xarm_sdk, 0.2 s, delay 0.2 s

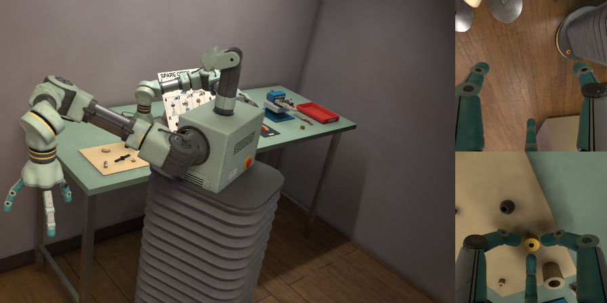R 524 -290 12, 0 0 -100, 18 -98 0, 35, tips 0 -26 133, 22 13 133, -22 13 133. L 187 579 257, 0 0 -100, 0 -100 0, 142, tips 0 82 147, 71 -41 147, -71 -41 147. Base. Camera -564 1287 987, 35 -82 -45, -87 -46 18
right.set_servo_cartesian([524.3, -290.2, 12.2, 179.9, 0.2, 10.2])
right.set_gripper_position(209)
right.move_thumb(0.0, -25.7, 132.5)
right.move_index(22.1, 12.8, 132.7)
right.move_middle(-21.9, 12.7, 132.8)
left.set_servo_cartesian([186.8, 579.4, 256.9, 179.9, 0.1, 0.0])
left.set_gripper_position(850)
left.move_thumb(0.0, 82.0, 146.6)
left.move_index(71.1, -41.1, 146.5)
left.move_middle(-71.1, -41.0, 146.5)
base.move(0.0, 0.0, 0.0)

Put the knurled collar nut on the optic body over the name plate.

right.set_servo_cartesian([524.7, -290.5, 2.9, 180.0, 0.1, 10.3])
right.move_thumb(0.0, -25.8, 132.5)
right.move_index(22.2, 12.9, 132.7)
right.move_middle(-22.2, 12.1, 132.7)
left.set_servo_cartesian([186.7, 579.3, 257.0, 179.9, 0.1, 0.0])
base.move(0.0, 0.2, 0.0)
